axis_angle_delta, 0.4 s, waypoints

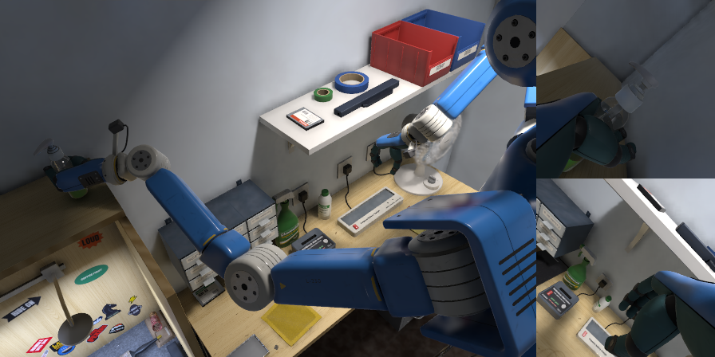R 438 -252 1207, 0 0 -100, 99 -10 0, 40, tips 15 19 125, 21 74 125, 4 74 125. L 838 476 1493, 99 13 -3, 13 -99 11, 0, tips 13 -42 122, 19 -35 76, 5 -33 73. Base. Camera 29 584 1975, 56 -50 -66, -72 -69 -9

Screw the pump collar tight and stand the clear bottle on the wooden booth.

right position: 0.0 0.0 0.0; thumb: 0.0 0.0 0.0; index: 0.0 0.0 0.0; middle: 0.0 0.0 0.0
left position: 0.0 0.0 -0.9; rotation: -0.62 0.78 -0.04 0.1; thumb: 0.0 -0.7 -0.2; index: 0.0 0.1 -0.6; middle: 0.1 -0.1 -0.4
base: 0.0 0.0 0.0
